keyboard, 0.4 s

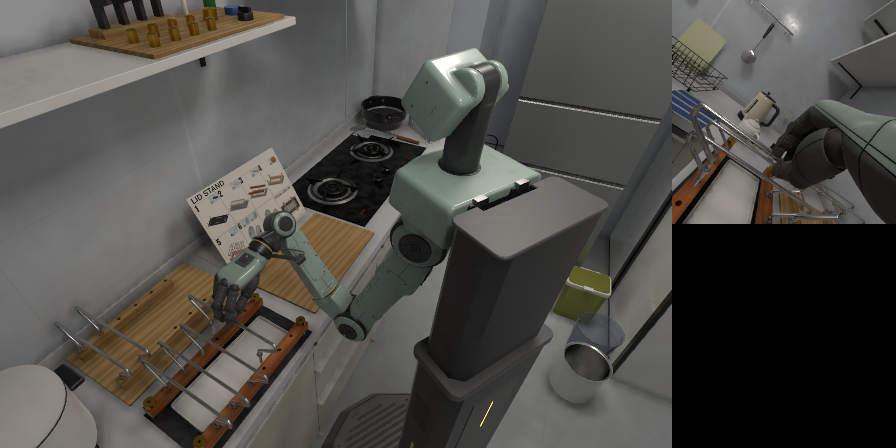R -265 761 590, -32 83 -45, -43 -55 -71, 3, tips 20 46 149, 31 68 150, 8 67 150, -14 52 67. Base. Camera 1766, -1 63 78, 100 1 0

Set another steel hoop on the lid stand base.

> f23 x3
